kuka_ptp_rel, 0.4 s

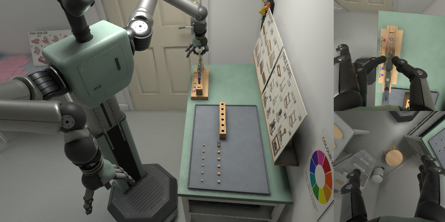R joints 138 43 -131 112 -73 29 61, 488 -274 423, 0 0 -100, 0 100 0, 126, tips 0 -75 145, 23 74 147, 0 74 147, -23 74 147. L joints 64 132 -102 106 -61 -8 -77, 3 714 228, -22 20 -96, 78 63 -4, 11, tips 0 14 144, 23 -89 140, 0 -14 146, -23 -79 145. Torso joints 930. Base. Camera 932 -333 1114, -57 43 -70, 69 71 -12

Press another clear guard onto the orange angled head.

R: PTP_REL {A1 0.15, A2 0.24, A3 -0.03, A4 0.23, A5 -0.05, A6 -0.06, A7 -0.01}
L: PTP_REL {A1 -0.85, A2 -1.39, A3 -0.86, A4 2.18, A5 -0.08, A6 -5.16, A7 3.70}
L: GRIP(0.0)
